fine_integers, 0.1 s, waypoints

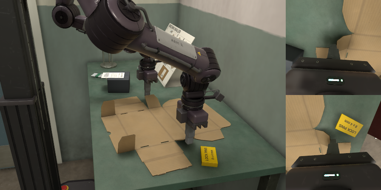R 441 -215 43, 0 -1 -100, 23 -97 1, 0. L 355 143 42, 0 1 -100, 23 -97 -1, 0. Base. Camera 203 -883 532, 12 90 -43, 99 -13 1
44062,-21510,4281,31113,3573,26,0,35500,14295,4207,-31123,-3678,10,0,0,0,0

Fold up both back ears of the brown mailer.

43093,-17346,6469,31236,3661,76,50,36525,10142,6475,-31238,-3654,-15,0,43,-50,-7
